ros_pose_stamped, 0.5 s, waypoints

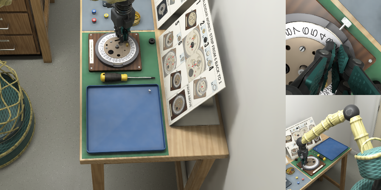R 740 -215 55, 0 0 -100, 95 30 0, 7. Camera 476 -1299 1396, 18 50 -85, 97 -23 7
pose: {position: {x: 0.7395, y: -0.2154, z: 0.0548}, orientation: {x: -0.593, y: -0.805, z: -0.001, w: 0.003}}
gripper: {position: 0.0075}

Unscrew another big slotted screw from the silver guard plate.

pose: {position: {x: 0.7283, y: -0.2284, z: 0.0538}, orientation: {x: -0.122, y: -0.993, z: -0.002, w: 0.012}}
gripper: {position: 0.0000}
